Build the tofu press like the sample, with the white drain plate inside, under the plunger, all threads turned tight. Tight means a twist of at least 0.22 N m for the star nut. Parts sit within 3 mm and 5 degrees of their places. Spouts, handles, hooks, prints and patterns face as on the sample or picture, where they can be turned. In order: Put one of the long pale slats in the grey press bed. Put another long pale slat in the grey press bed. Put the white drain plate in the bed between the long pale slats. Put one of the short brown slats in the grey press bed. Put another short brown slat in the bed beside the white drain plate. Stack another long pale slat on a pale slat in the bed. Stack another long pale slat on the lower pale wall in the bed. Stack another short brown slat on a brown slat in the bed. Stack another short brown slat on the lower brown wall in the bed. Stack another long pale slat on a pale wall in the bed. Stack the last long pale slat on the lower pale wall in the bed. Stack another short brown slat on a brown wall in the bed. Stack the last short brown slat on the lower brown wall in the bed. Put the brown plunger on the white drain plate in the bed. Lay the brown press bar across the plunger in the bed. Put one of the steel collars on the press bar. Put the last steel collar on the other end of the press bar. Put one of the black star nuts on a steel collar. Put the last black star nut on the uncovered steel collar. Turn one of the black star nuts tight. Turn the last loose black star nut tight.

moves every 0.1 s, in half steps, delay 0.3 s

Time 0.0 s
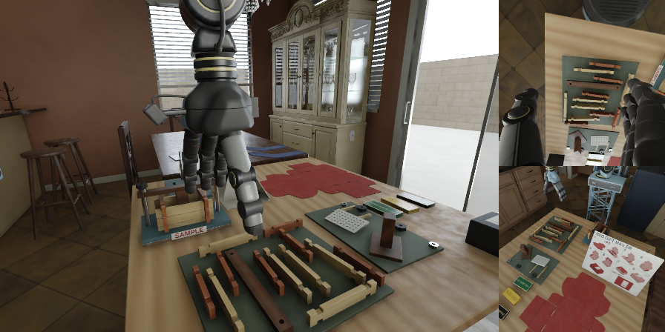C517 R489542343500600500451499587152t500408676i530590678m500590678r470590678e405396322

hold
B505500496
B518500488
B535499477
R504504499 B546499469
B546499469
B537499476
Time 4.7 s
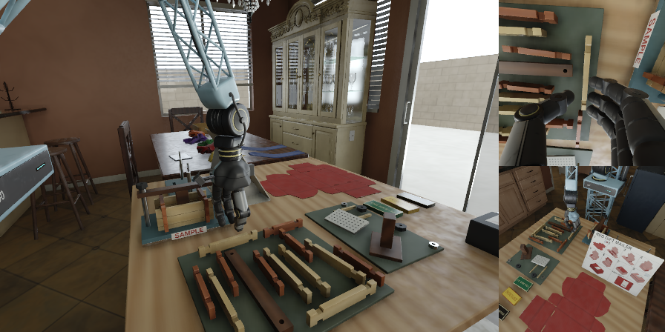C517 R487589408500600499454501589020t500477675i530520677m500520677r470520677e450416371

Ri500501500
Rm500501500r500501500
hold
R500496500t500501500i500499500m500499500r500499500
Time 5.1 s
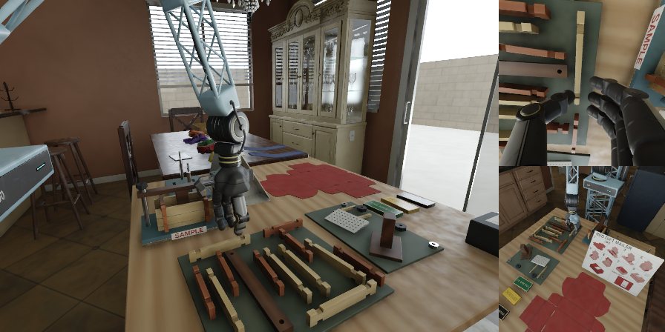C517 R487592409500600499453501588023t500475676i530521678m500521678r470521678e451418373

R502482499502502500500t500502500m500499500r500499500
R505470495500504500500t500506498i500497499m500497499r500497499
R516468485500516500500t500501500i500501500m500500501r500500501
R525476482500528500500t500504499i500498500m500498500r500498500
R533486473500536500500t500499501i500500501m500500501r500500501
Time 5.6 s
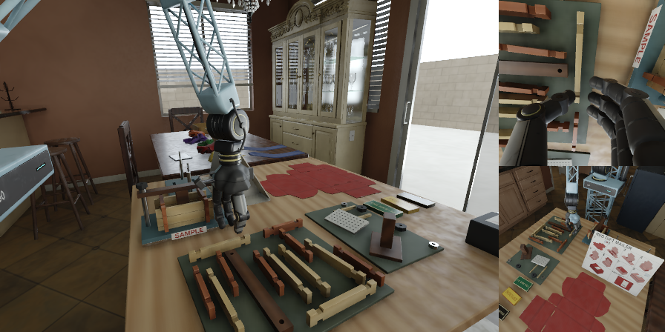C517 R487590409500600500454500589021t500477676i530521678m500521678r470521678e451417372

R537492468500538500500t500499501
R539496467500540500500
R541498467502540500500
R541500469502540500500
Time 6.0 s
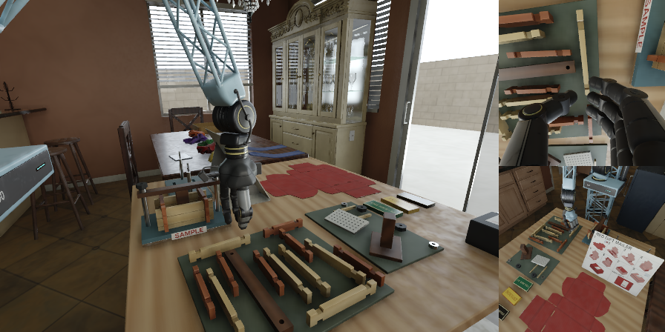C517 R493586404500600500476501597018t500479675i530520678m500520678r470520678e449415368

R539502467500540500500
R539504467500540500500
R539504469500540500500
R541502467500540500500
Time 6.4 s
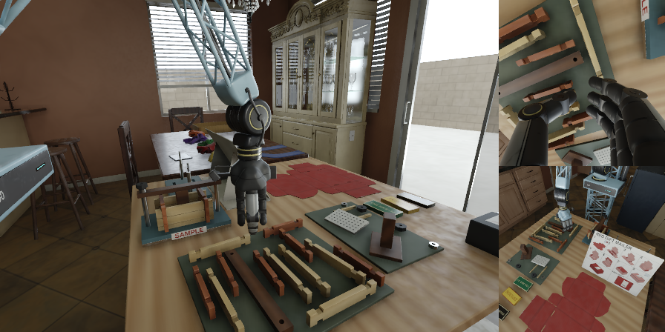C517 R501585398500600500501500600019t500478676i530520678m500520679r470520679e451416366

R541500469500538500500
R541502469500538498500
R539502469500540498500
R539502467500540500500
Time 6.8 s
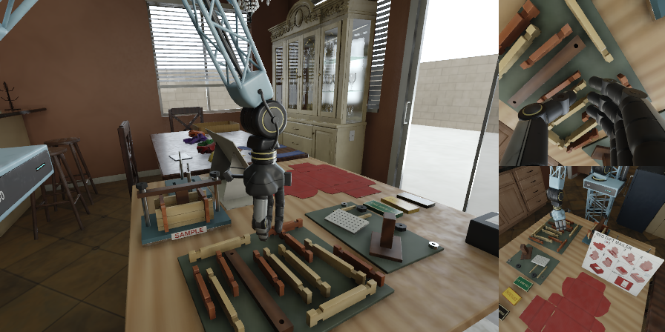C517 R510586390500600500532500595019t500478676i530520678m500520679r470520679e454418364

R541502467500540500500
R541502467498540500500
R539504469498540500500
R538508470500538498500
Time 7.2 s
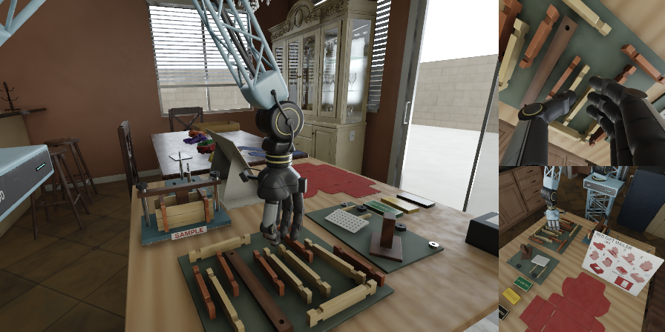C517 R518587384500600500558500582019t500478676i530520678m500520679r470520679e456421363

R539510469500538498500
R534514471500536500500
R528518478500532500500
R518520486500524498500
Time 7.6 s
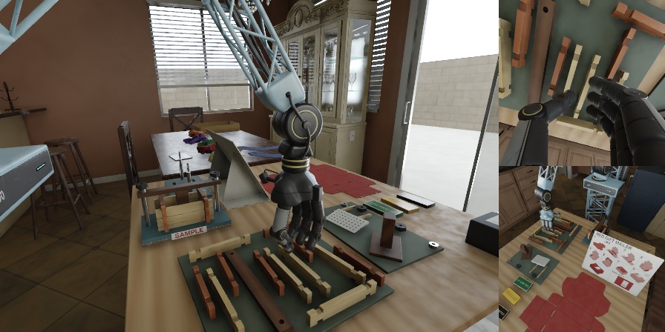C517 R525588378500600500576500565019t500478676i530520678m500520679r470520679e458424364

R510516492500516498500
R502510499
hold
hold
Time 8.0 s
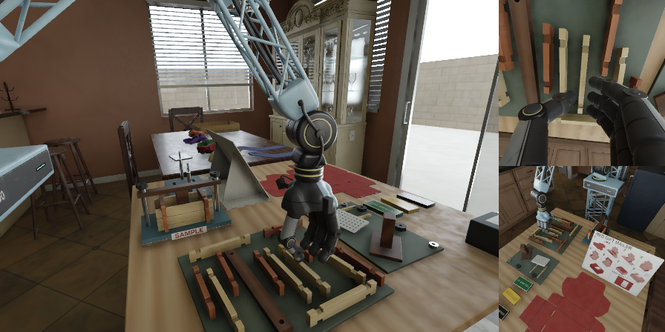C517 R531592374500600500588500547019t500478676i530520678m500520679r470520679e462428364

hold
R500514498
R500528498498500501500
R500536498
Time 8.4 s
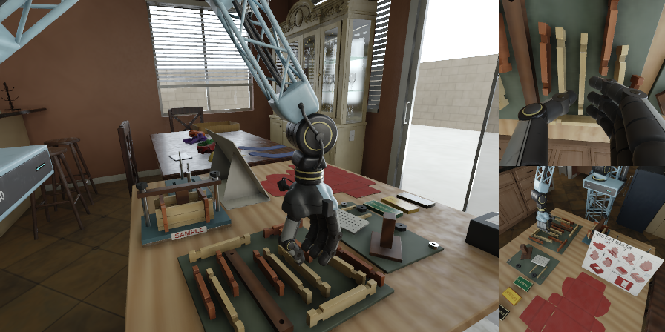C517 R531592374500600500588499547019t500478676i530520678m500520679r470520679e463429364

R500532500
R499528498
R500522498
R500514500
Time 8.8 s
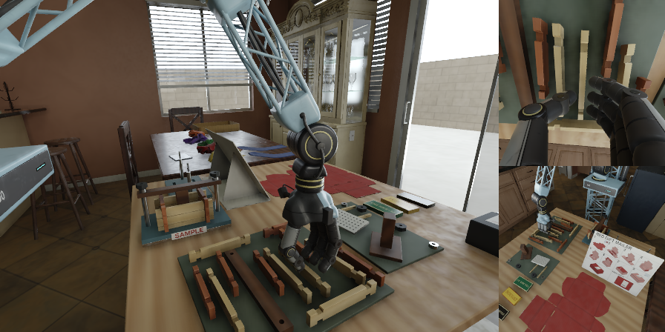C517 R531598374500600499588501547019t500478676i530520678m500520679r470520679e465433365

hold
hold
hold
Rt500502500i500498500m500497500r500497500
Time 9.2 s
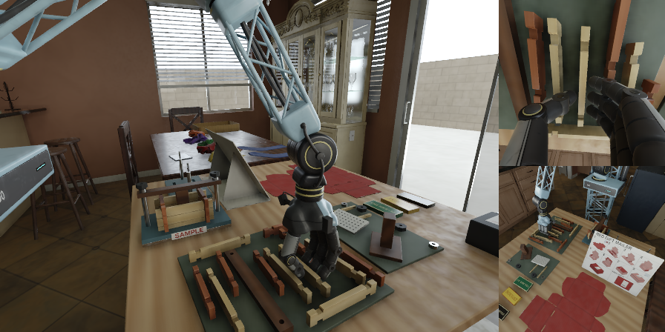C517 R531602374500600499588501547019t500478676i530520678m500520679r470520679e467435366

Rt500505500i500494500m500494500r500494500
hold
Rt500505500i500494500m500494500r500494500
Rt500505500i500494500m500494500r500494500
Rt500501499i500499499m500498499r500498499
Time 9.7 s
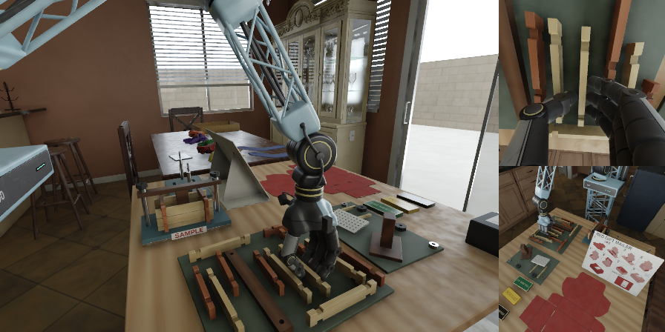C517 R531601373500600499588501547012t500481676i530516678m500516679r470516679e467435366

Rt500504498i500498498m500498498r500498498
Rt500507497i500497498m500497498r500497498
Rt500509496m500496498r500496498
Ri500496499
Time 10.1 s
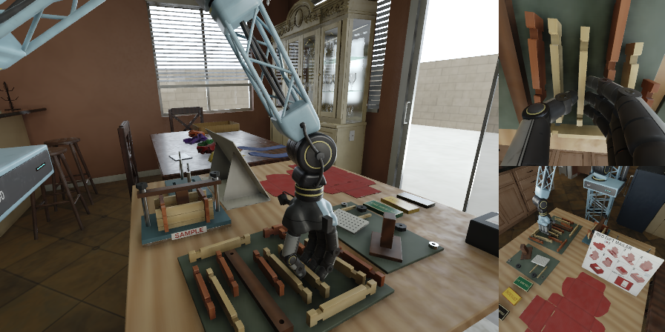C517 R531601373500600499588501547009t500481676i530514678m500514679r470514678e467435366

Rt500508497
hold
hold
R500478500
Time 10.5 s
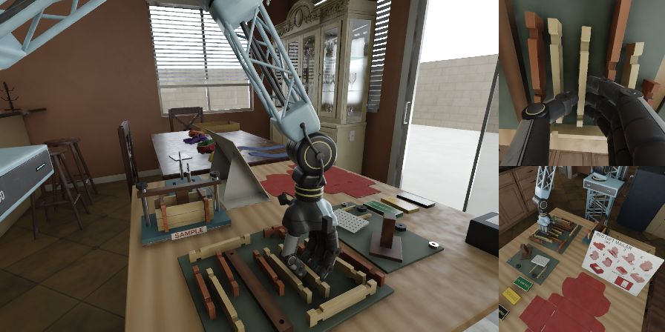C517 R531601373500600499588501547008t500483675i530514678m500514678r470514678e467435366

R500456500
R500426500
R500408500
R500390500
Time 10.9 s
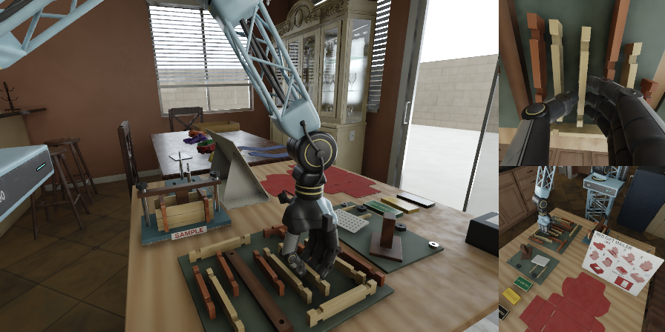C517 R531597373500600499588500547008t500483675i530514678m500514678r470514678e465432365

R498384501
R494386509
R484392521
R464414547
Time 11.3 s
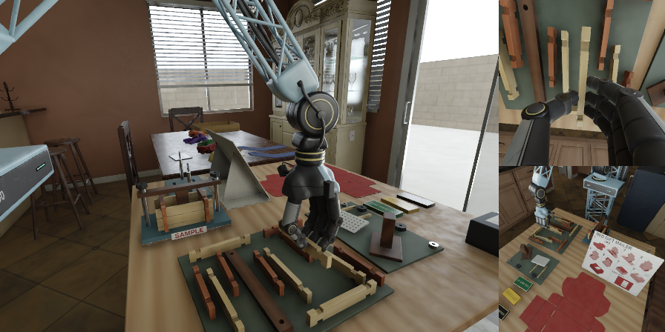C517 R531579374500600499588500547008t500483675i530514678m500514678r470514678e458423364

R445440571502500500500
R429466585
R421482583500502500500
R415492582
